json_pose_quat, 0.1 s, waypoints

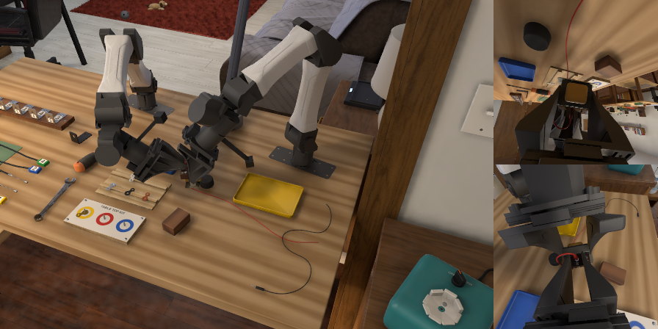R 370 96 132, -32 75 -57, 87 48 14, 21. L 359 124 97, 39 -52 -76, 87 47 12, 51. Camera 1044 658 859, -67 -37 -65, -50 87 2
{"right": {"position": [0.370, 0.096, 0.132], "rotation": [0.363, -0.424, -0.779, -0.286], "gripper": 0.021}, "left": {"position": [0.359, 0.124, 0.097], "rotation": [0.325, 0.499, 0.794, -0.127], "gripper": 0.051}}

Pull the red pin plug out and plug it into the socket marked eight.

{"right": {"position": [0.394, 0.034, 0.145], "rotation": [0.299, -0.392, -0.820, -0.290]}, "left": {"position": [0.364, 0.136, 0.098], "rotation": [0.330, 0.449, 0.823, -0.109], "gripper": 0.041}}
